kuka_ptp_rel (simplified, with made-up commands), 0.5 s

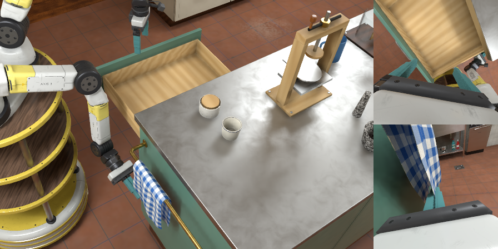R joints -35 104 -20 86 68 -59 10, 644 -129 558, 76 -54 -37, -58 -82 0, 2. L joints 16 21 -3 105 -10 51 -13, 539 337 983, 0 0 -100, 0 -100 0, 110. Camera 933 -1034 2163, -8 64 -77, 98 19 6

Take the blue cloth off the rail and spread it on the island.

R: PTP_REL {A1 -1.67, A2 -10.78, A3 -4.61, A4 22.68, A5 -16.00, A6 1.47, A7 8.68}
R: GRIP(0.0)
